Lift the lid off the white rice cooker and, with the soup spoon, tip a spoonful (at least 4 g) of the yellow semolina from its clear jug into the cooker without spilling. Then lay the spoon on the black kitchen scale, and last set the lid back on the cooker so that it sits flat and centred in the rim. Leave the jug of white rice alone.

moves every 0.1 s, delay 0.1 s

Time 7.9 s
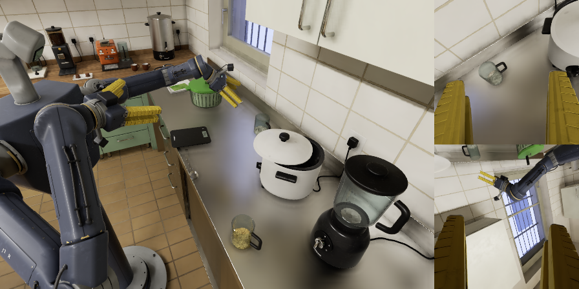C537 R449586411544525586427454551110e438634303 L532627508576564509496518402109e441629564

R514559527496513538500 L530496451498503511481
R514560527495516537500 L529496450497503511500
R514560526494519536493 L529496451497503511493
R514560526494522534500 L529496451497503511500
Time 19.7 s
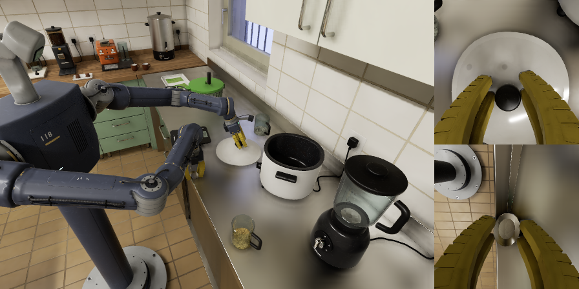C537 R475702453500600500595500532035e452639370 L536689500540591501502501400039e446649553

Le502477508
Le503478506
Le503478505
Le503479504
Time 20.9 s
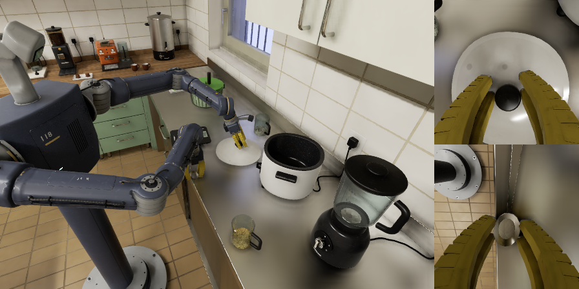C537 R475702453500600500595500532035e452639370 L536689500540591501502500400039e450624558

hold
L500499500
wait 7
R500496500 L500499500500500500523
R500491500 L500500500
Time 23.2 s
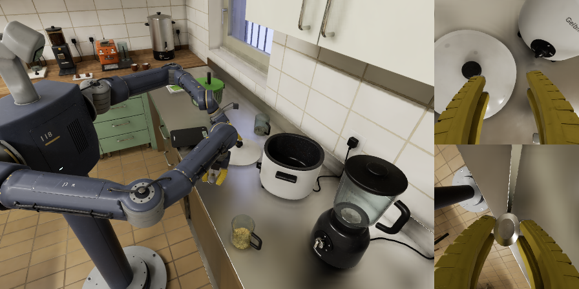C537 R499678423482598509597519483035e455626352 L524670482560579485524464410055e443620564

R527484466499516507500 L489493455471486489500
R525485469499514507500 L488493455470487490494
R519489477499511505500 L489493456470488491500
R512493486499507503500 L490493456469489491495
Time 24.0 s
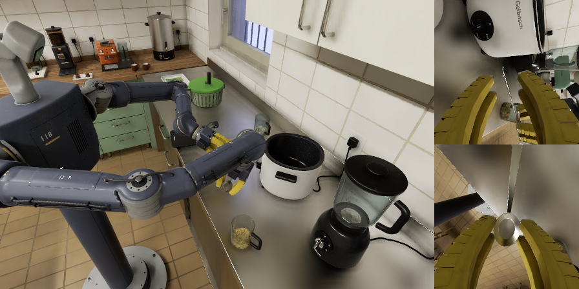C537 R512671407472595514585531458035e456617352 L518666444584535459529407480035e450644553

L521514480493499498500
L521514487
L516511493
L511508496500500500500
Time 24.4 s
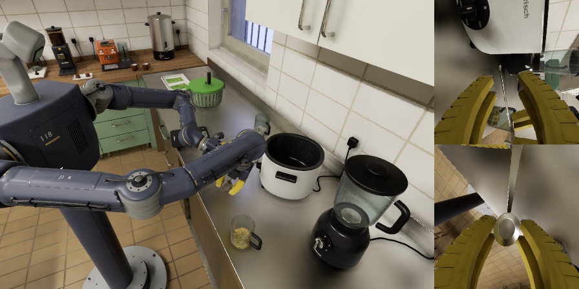C537 R512671407472595514585531458035e456617352 L526671438585531458528405486035e453651546

hold
L502501499
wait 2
L500500500500500500465
hold
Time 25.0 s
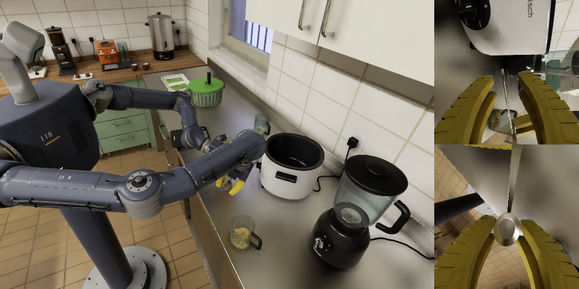C537 R512671407472595514585531458035e456617352 L527672437585531458528405486035e453652545

hold
hold
hold
hold
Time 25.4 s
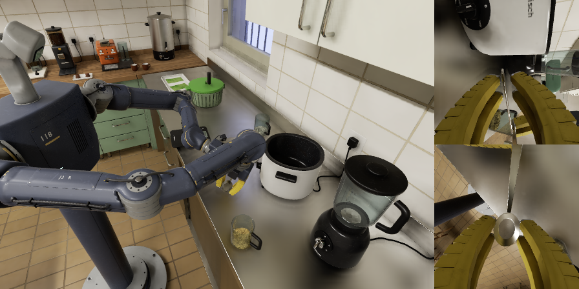C537 R512671407472595514585531458035e456617352 L527672437585531458528405486008e453652545

hold
hold
hold
hold
R500500500500500500528
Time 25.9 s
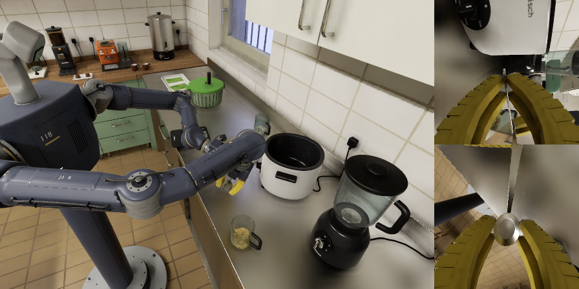C537 R512671407472595514585531458035e456617352 L527672437585531458528405486001e453652545

hold
hold
hold
hold
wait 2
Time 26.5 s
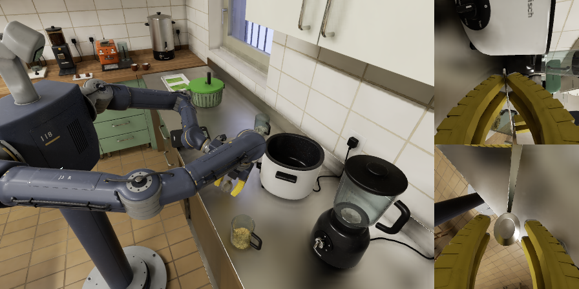C537 R512671407472595514585531458057e456617352 L527672437585531458528405486001e453652545

hold
R501497500
R503491499
R505481496
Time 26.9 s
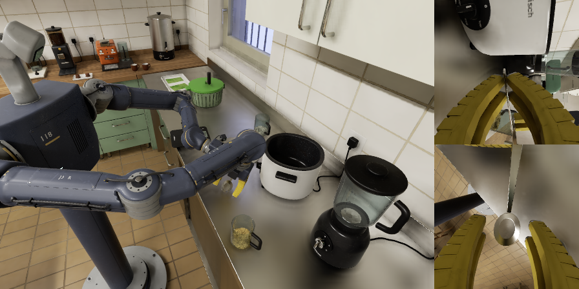C537 R512670407472595514585531458063e456616352 L527672437585531458528405486001e453652545

R506469491499500499500
R501466483499500496500
R490474473498501493500e495492454
R481483464497501491500e490501438 L500499500
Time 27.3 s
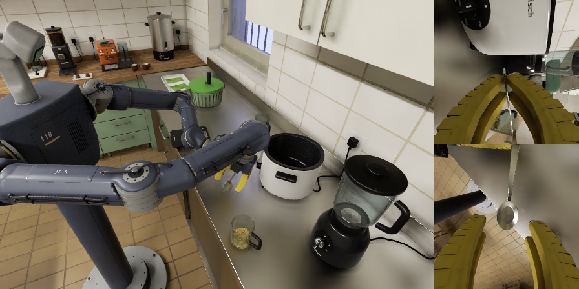C537 R513659404475596513586528458063e456609349 L527672437585531458528405486001e453652545

R473488458497500490500e485504432 L501495498502500498500
R468490455496500489500e479504430 L502490496505501496500
R465492451496500488500 L503481490510502492500
R464492449496500487500 L504472485515503488500
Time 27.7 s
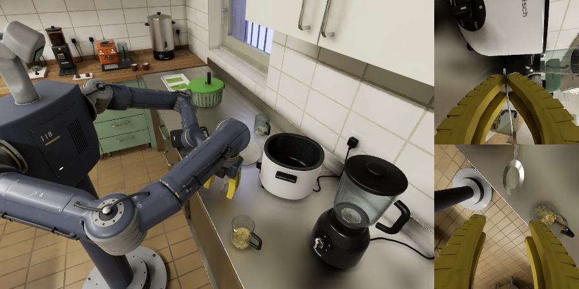C537 R503653387490599508589513456063e450610322 L527670437586530458525405483001e454651545

R464492449496500487500 L502466479519503485500
R464492448496500488500 L500463475520503484500
R464492449496500488500 L498463472520502484500e526490471
R464492449496501487500 L495464470521502484500e527489468
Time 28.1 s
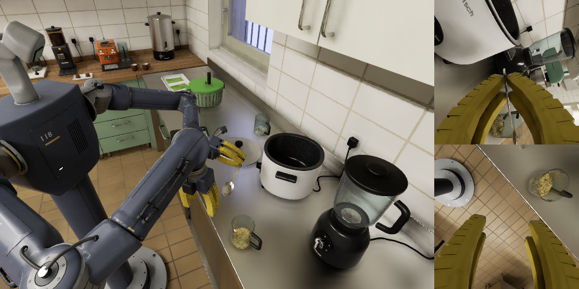C537 R486649363512599502589490456063e431610289 L528655427590522461502411455001e465647534

R465493450496501488500 L492465468521501484500e526490464
R467493454496500489500 L490467466521501484500
R474494464496500491500 L488470464521500484500
R483496476497500494500 L487472462522499485500
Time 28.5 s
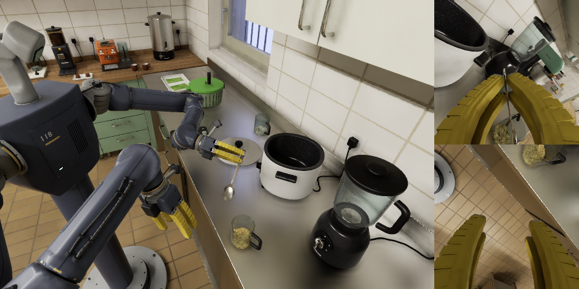C537 R472646344530595496585471456063e412610272 L525641414593512465482430430001e475643518

R492499488 L486475461521499486500
L485480461520499487500e518492451
L487486469515499489500
L492491480510499493500
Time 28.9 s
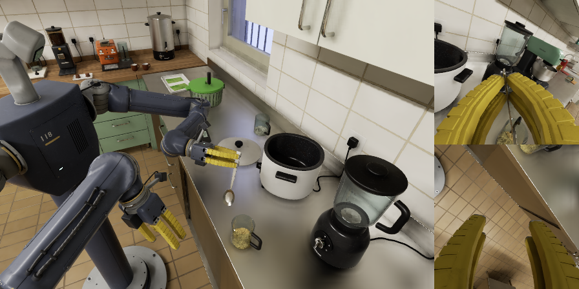C537 R469646339534594494584467457063e409610269 L519632400595504468473456415001e482641502

L496496490505500496500
hold
hold
hold
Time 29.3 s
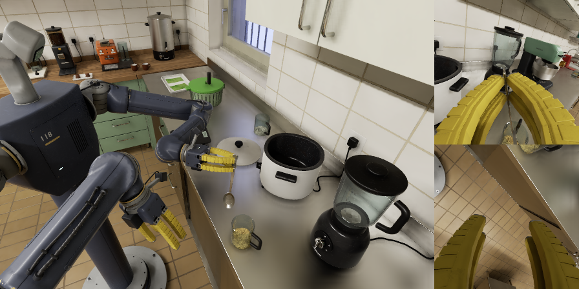C537 R469646339533594494584468457063e409609269 L517630394595500468470466411001e484640495

L504500497501500500500
L510501492502500500500
L519503485503500499500
L524505480505500499500
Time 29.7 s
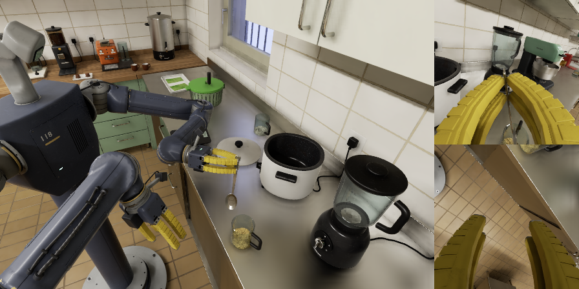C537 R469646339533594494584468457063e409609269 L520630392595500469470468410001e484639494

L525511478507500498500e506487483
L520517478509500497500
L511525483510501497500
L502530488509501498500
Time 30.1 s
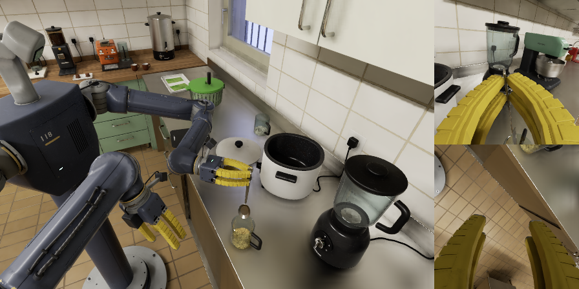C537 R469646339533594494584468457063e409609269 L529635383595500469470479407001e486635487

L498533493508500498500
L497533495507500498500
L498532496506500498500e498510494
L499530497505500498500
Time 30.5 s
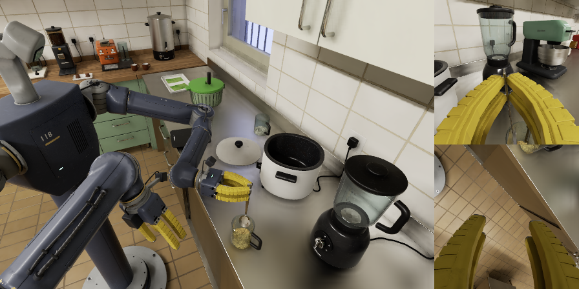C537 R469646339533594494584468457063e409609269 L528651380595500469469491405001e485641483

L500524497504500499500
L499519498
L499514500498500501500
L500512502494500502500
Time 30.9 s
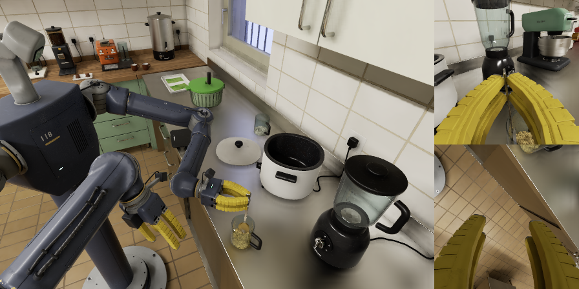C537 R469646339533594494584467457063e409609269 L528658379595500469469495405001e484644482

L502509505490500504500
L502507507487500504500
L502506506486500504500
L501506505487500504500
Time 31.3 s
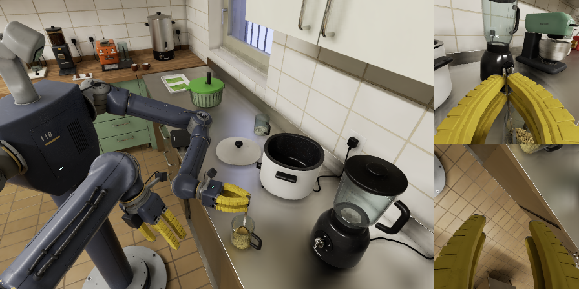C537 R469646339533594494584468457063e409609269 L529662381595500469470479407001e483648484

L501506503488500504500e497507505
L501505502489500503500
L500505500490500503500
L500505500492500503500
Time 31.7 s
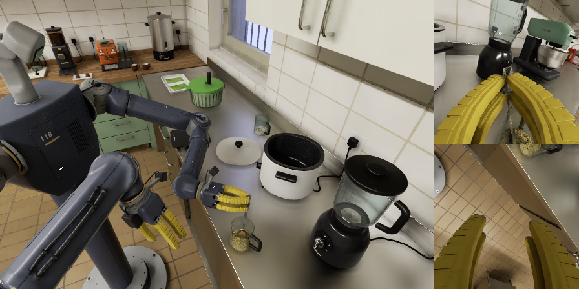C537 R469646339533594494584468457063e409609269 L529664382595500469471463412001e481652486

L500503500492500502500
L500503500492500502500
L500501501492500503500
L501498503492500503500
